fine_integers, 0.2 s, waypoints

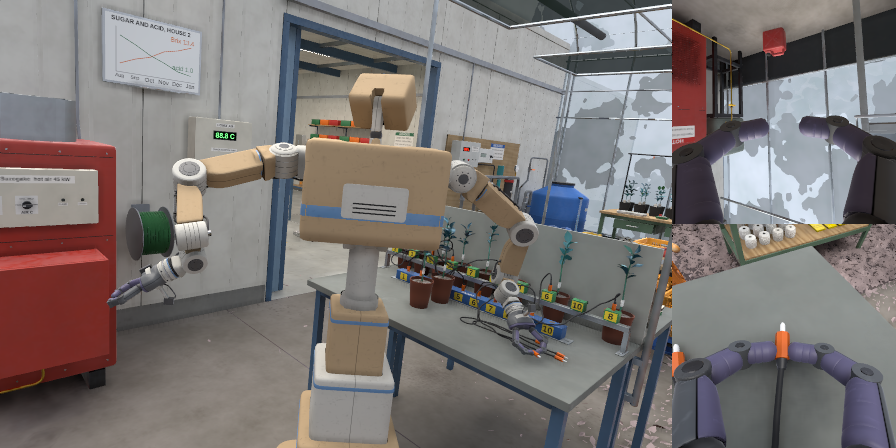R -135 -550 28, -80 -15 -58, -18 98 0, 7, tips 0 -14 129, 0 10 130. L -276 680 169, -18 84 -51, -98 -21 0, 25, tips 0 21 130, 0 -20 131. Base. Camera -1376 177 625, 98 -6 -18, -4 -100 9
-13520,-55041,2834,1943,-21832,1021,721,0,-1357,12938,0,1024,13050,-27614,67979,16919,-17810,14398,10231,2476,0,2098,13038,0,-2039,13063,0,0,0

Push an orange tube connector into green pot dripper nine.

-10329,-56193,5084,1103,-23526,536,0,0,-363,12391,0,-769,11844,-27629,67984,16929,-17812,14405,10230,2463,0,2112,13057,0,-2108,13052,0,1,3
